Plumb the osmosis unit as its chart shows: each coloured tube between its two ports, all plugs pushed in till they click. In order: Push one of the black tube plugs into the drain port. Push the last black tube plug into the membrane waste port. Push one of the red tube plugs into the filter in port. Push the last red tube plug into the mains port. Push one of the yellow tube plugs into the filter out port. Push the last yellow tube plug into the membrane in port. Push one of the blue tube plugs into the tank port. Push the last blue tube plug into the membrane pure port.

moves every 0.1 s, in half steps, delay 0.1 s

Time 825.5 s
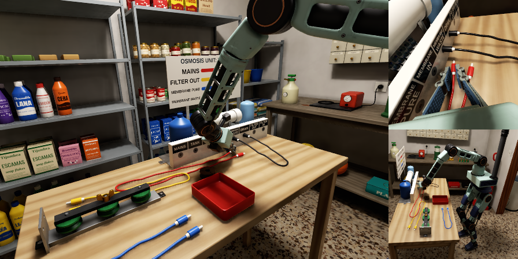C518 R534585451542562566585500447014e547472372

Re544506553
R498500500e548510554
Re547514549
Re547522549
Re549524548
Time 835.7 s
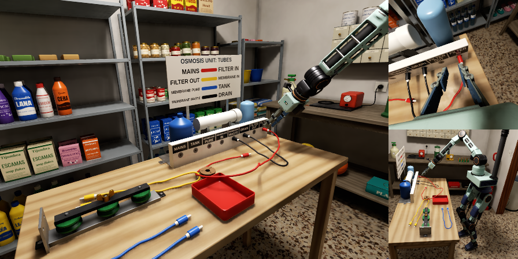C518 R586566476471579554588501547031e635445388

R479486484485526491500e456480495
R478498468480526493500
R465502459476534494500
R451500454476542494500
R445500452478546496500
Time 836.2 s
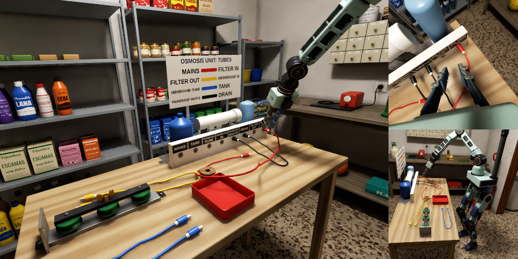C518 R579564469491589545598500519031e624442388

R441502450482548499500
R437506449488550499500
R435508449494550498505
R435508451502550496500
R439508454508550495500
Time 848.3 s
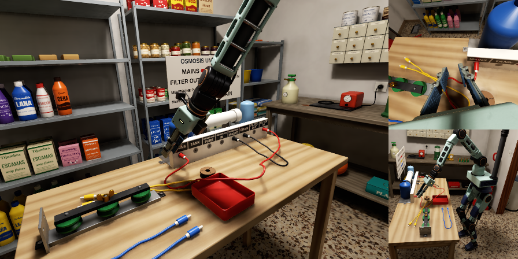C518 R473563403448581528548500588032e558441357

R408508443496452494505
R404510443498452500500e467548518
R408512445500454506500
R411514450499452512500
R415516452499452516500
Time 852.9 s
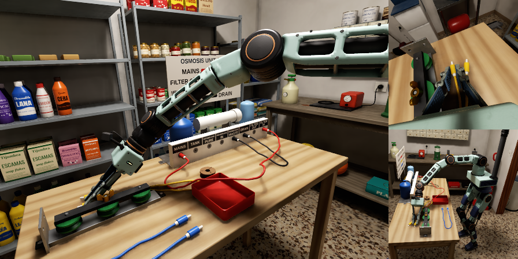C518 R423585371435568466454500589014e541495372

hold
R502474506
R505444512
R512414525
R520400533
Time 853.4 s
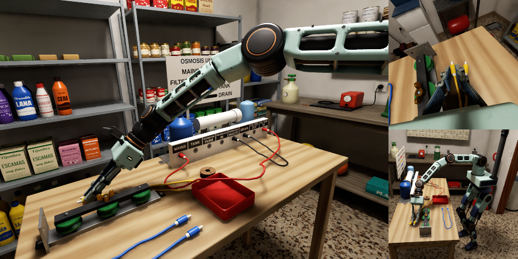C518 R424575374435568467455500589014e544487373

R525396540
R531396546500498500500
R537400551
R542404553
R546408553
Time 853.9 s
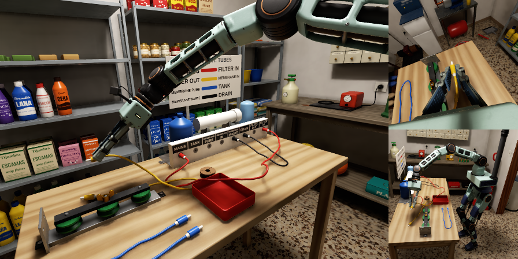C518 R433547387435568467454500589014e553467376

R550408556
R556416558
R560422560
R568426563
R570434561
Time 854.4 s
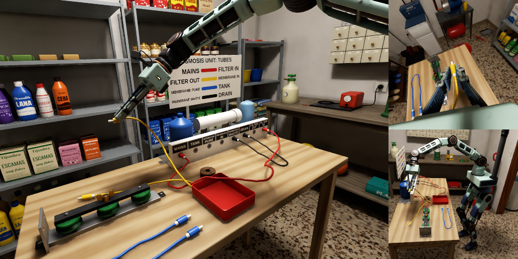C518 R448526401435568467454500589014e566454379

R576438563
R582446564
R588452566
R592460567
R594470567
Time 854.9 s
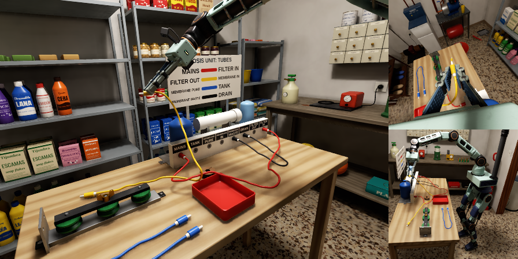C518 R470511418435569467455500589014e579447383

R594480563500498500500e552498524
R596488561
R600496561500500500500
R602504559498506502500
R600512555498512504500
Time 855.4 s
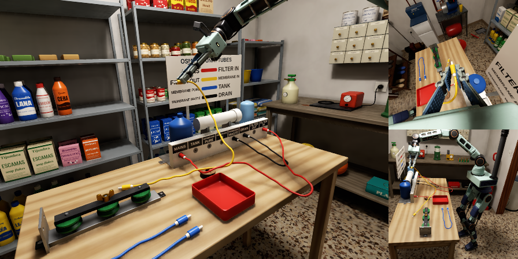C518 R499508437434568467456500590014e594446388

R602522553498518506500
R601530551497524510500
R597536549497528510500
R595542547497530510500
R595552543497530510500
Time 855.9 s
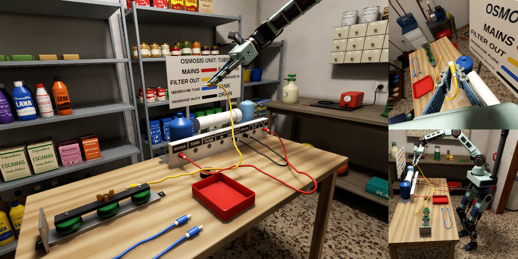C518 R524515450423561480475500597014e613442388

R595558541497532510500
R592562539499534508500
R586568534502534506500
R586576532500536504500e568518501
R584580532500536502500e566524503
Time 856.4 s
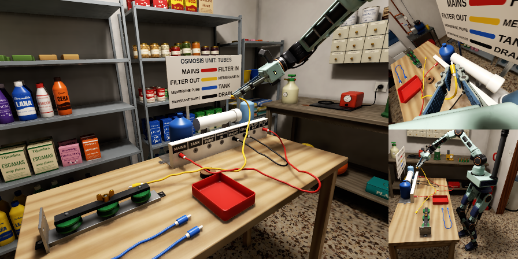C518 R549532460416554506506500600014e632445388

R578582528500538500500e558524502
R572586525500540498500e556528502
R573592523498546496500e560532500
R565586521497546492500
R547572513497540490500
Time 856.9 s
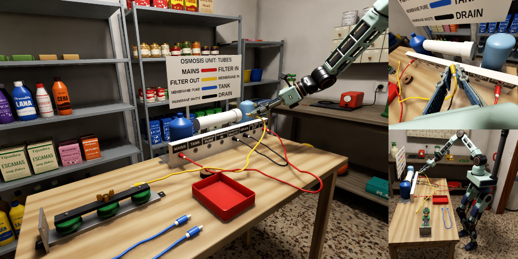C518 R570556468424554537544500590014e648454389

R529550510495532490500e552536496
R522540506495528492500e528524498
R518540501493528491500e467492512
R514546503489532489500e402462523
R511536511489534489500
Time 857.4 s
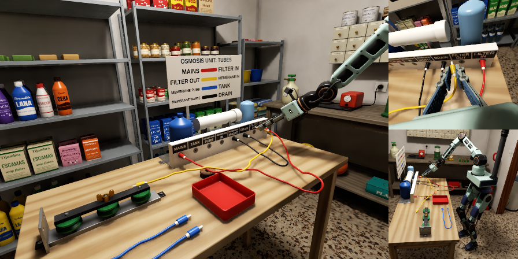C518 R577570470443562554569500572014e646456391

R509524513493528489500
R507514511494520494500
R501508510496512498500
R495506510498506498500
R495504510
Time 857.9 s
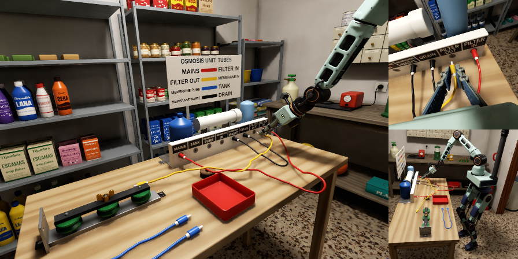C518 R578575473458568560582500558014e630452394

R495500508
hold
hold
R495498512500504500500
R490498523500506500500
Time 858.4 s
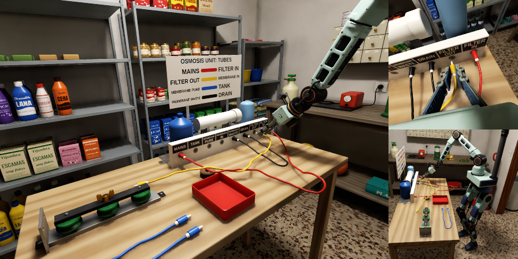C518 R577575475459568561583500556014e628452394

R488498523
R491500517
R491500513502500500500
R489498515
hold
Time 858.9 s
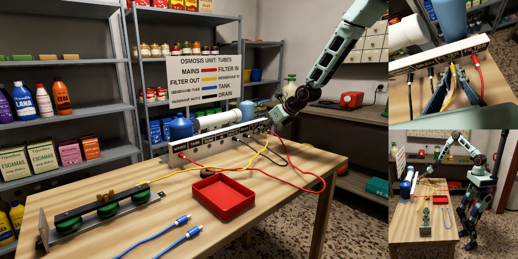C518 R575575478460568561584500555014e625453395

R491498513
hold
hold
hold
R489496517504500502500
R482496523
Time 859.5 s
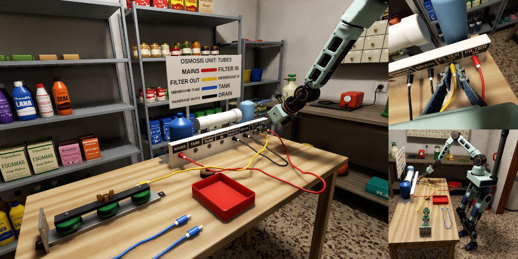C518 R575575479460568561584500555014e625453395

R476494530506500504500
R469494536510500507500
R465492540
R463490541512498505500
R465490542
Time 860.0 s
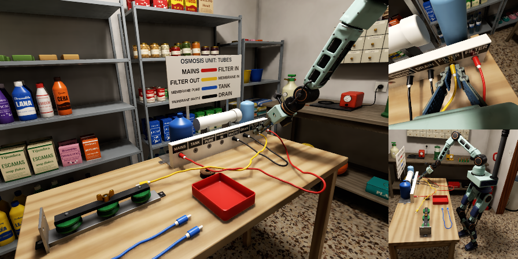C518 R574575480461568562584500554014e623454396

hold
hold
R483494519504498504500
R493496510498500500500
R498498504
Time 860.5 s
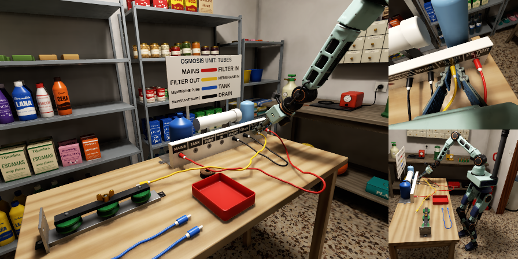C518 R573575481460568561584499555014e624454396

R498498500
R498498498e492496499
R498498498500500500500e494498500
Re496498498
hold
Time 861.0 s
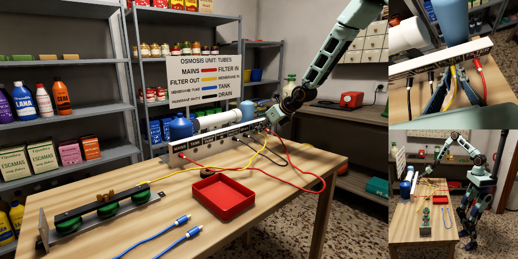C518 R573575481460568561584500555014e623454396

R500498498
R500498498500500500518
R500496498
R500496498
R500496498
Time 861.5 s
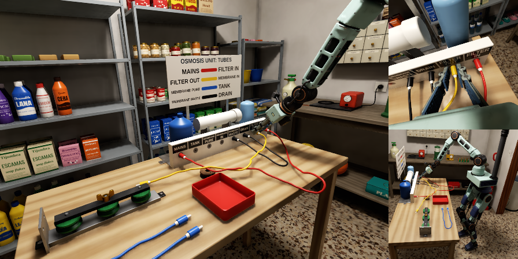C518 R574574481460568561584499555032e623453395

R500494494
R501480486
R498466476500498500500
R475454456504492502500
R450452438508482507500
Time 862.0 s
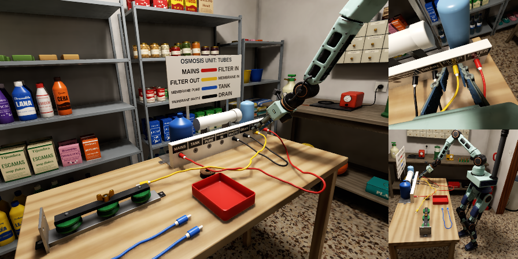C518 R572567475458567561582500557032e622446391

R432460435511470511500
R428472439515460513500
R416480438515454515500e551524512
R402486433511452515500
R397490431507454513500
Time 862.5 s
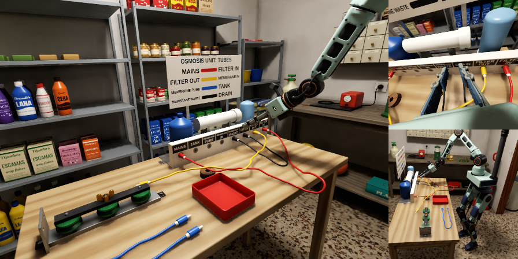C518 R553560459435556551561499579032e630447390

R395494428503456510500
R397500431502458504500
R397504431500460500500
R395506430498460496500
R397510431498462494505
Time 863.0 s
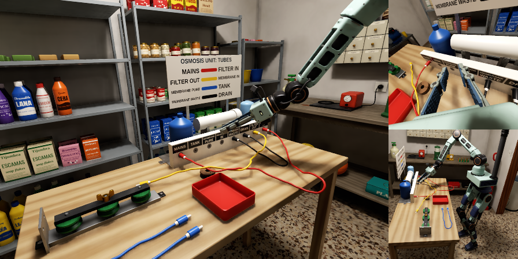C518 R522560437417553518521500598032e624453396

R396512433499462490500
R397516431499462486500
R397518431501462484500
R398520433501466484500
R400522435501476488500
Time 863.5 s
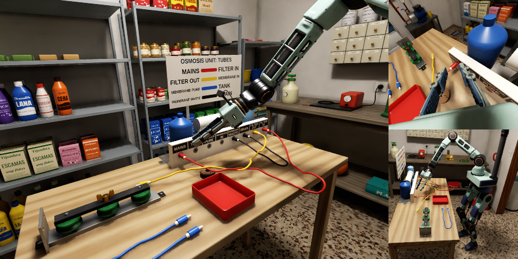C518 R496564421422562492489499599037e595454394

R396526433501486492500
R402532435500494496500
R404534437
R416538446
R433540455
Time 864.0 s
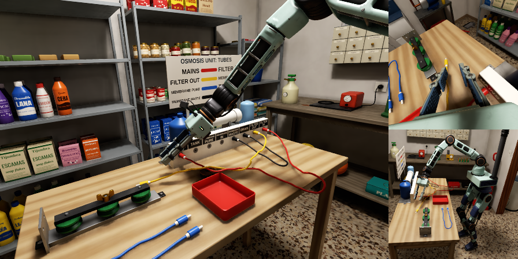C518 R469572403427566484478500598037e574463391

R456536471
R475530484
R490522493
R496516498
R500510500
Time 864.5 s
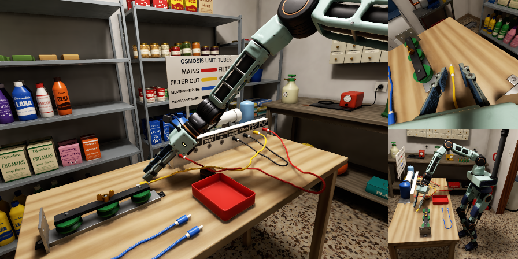C518 R460581397427566484479500598037e569472392

hold
hold
hold
R499504492500500496493
R497508488503502490500
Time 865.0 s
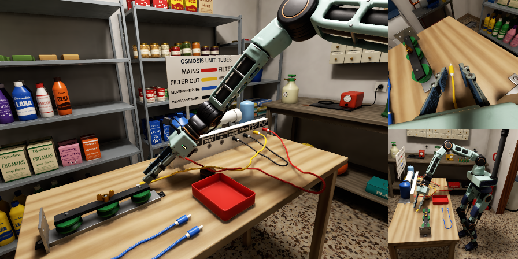C518 R460582396427567484479500598037e569471391

R497510488503502490500
R498508494503500492500
R500508498500500494500
R496508498500500494500
R496510498
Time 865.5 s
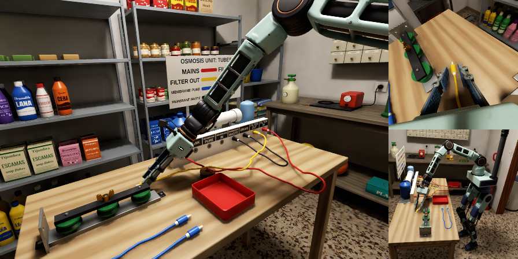C518 R459584394432572486480500598030e562469386

R496512500502500500493
R498510500
R500506500500500500470
hold
R502502498
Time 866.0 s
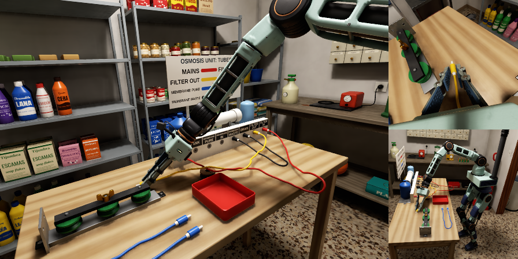C518 R458585395432572486480500598015e562470386

hold
hold
hold
R506478502500502498500
R512456507500504496500
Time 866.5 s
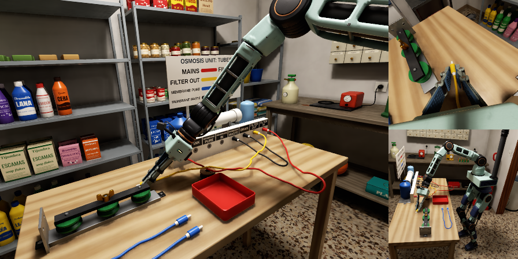C518 R459585394432572486480500598014e563469386

R519446513501514492500
R527454514501524488500
R533464518501530484500
R535472518501532484500
R539476521501534486500
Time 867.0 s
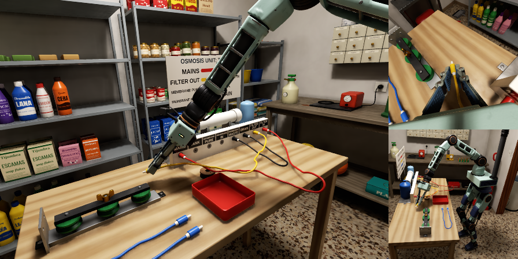C518 R467572399439579502503500600014e562452374

R544478523499534488500
R552480528499534492500
R556482528500534494500
R558488528500534498500
R552490526500530502500
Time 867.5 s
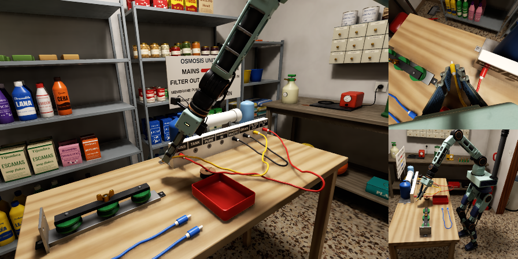C518 R480567406447583520534499594014e568442371

R554488530502530504500
R556486530503530508500
R556488530507532513500
R560492534509532515500
R558494534511532515500
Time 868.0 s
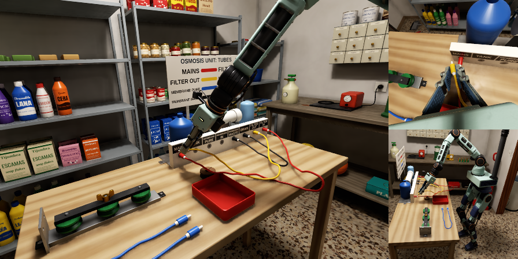C518 R495565413449578537558499581014e591446388

R554496530513530515500
R554500530515530515500
R556502530517528515500
R562504534515524513500
R577508542511518509500
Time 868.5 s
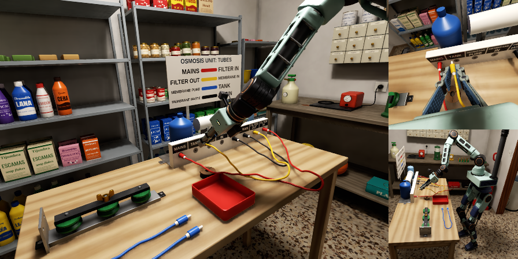C518 R512564423452563562579500561014e601454396

R587514548508512505500
R589520552
R579528552
R567534551
R547536545
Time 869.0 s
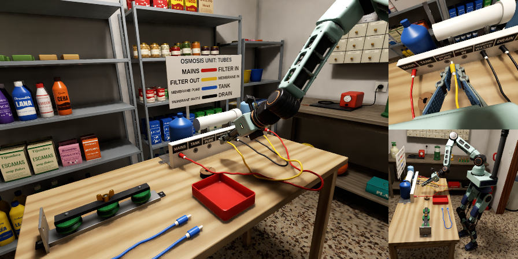C518 R534571437454560566582500557014e618459399

R524530536
R504520524
R497512516
R493506510
R493500510
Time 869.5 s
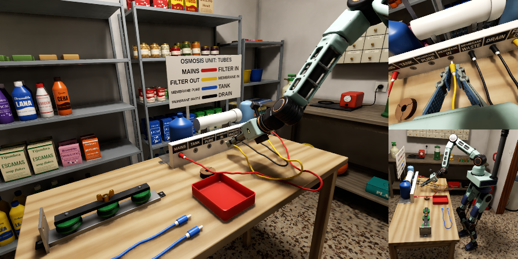C518 R536576443455560566582500557014e620464401

R496498506
hold
R498500500
hold
R500500500
R498502504
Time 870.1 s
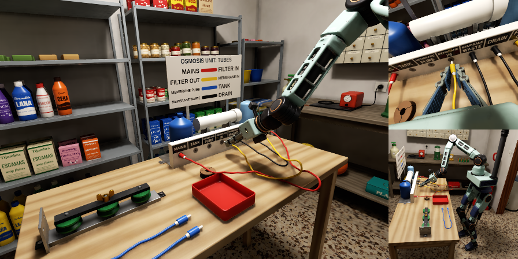C518 R535576444455560566582500557014e620464401

R489508509
R485508511500498500500
R487504513
R491500513
R491500515
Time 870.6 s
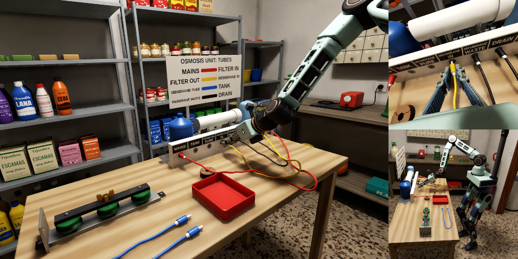C518 R532577447454560566582500557014e618466402

R491498511
hold
R494498506502500502500
hold
hold
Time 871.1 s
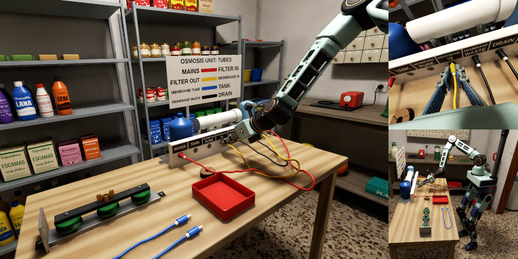C518 R532577448454560566582500557014e618466402

R489498511
R485496519504498502500
R480496525506498502500
R476494530508500505500
R476494532
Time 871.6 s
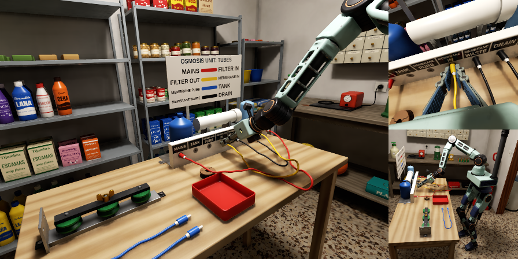C518 R531577449454559566582500557014e617467403

R474492534508498505500
hold
hold
R485496519502500502500
R496498506498500498500
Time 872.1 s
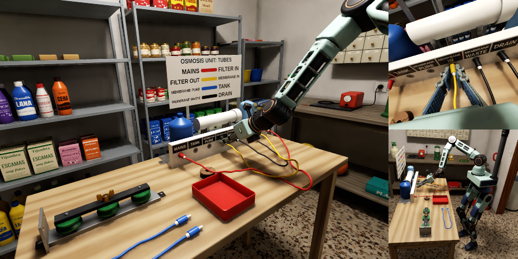C518 R531577450455560566582500557014e617466403

R500500500
R500500496
R500500496
hold
hold
R502498496498498500517
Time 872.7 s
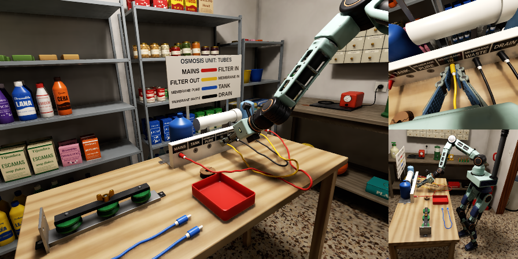C518 R531577450455560566582499557014e617466403

R502498494
R502494494500500500500
R500492494
R505480484
R506468470498504500500
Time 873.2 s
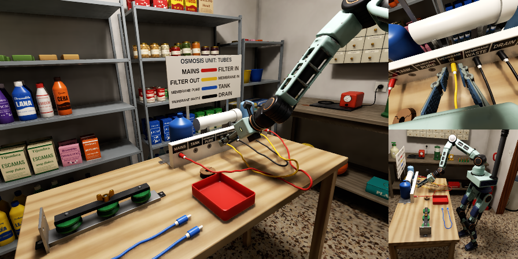C518 R532574447454560565582500557031e618463401

R498462444490516495500
R488466421483530489500
R477474404479540486500
R473488400477544488500
R464496391477548490500
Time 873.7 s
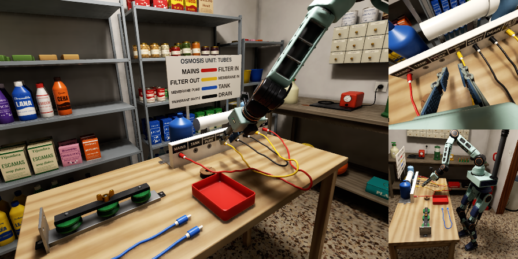C518 R527566424481574564596501528031e599448391

R456500385478546492500e404506475
R451504376480546495500e403522479
R451506376484544497500e403532477
R448508378490542499500e402538471
R448510382494542500505e400544463
